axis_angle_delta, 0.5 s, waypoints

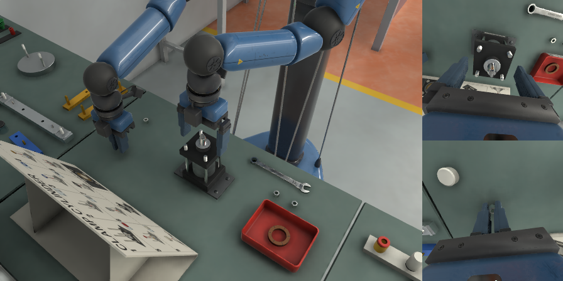R 616 -190 883, 0 0 -100, -11 99 0, 12. L 545 40 994, 4 0 -100, 0 100 0, 94. Base. Camera 977 389 1599, -54 -41 -74, -59 80 -1

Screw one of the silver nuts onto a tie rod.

right position: -4.4 8.7 7.1; rotation: 0.00 0.01 1.00 41.0; gripper: 0.0
left position: -1.8 6.8 5.8; rotation: -0.19 -0.83 0.52 3.6; gripper: 5.5
base: 0.0 0.0 0.0
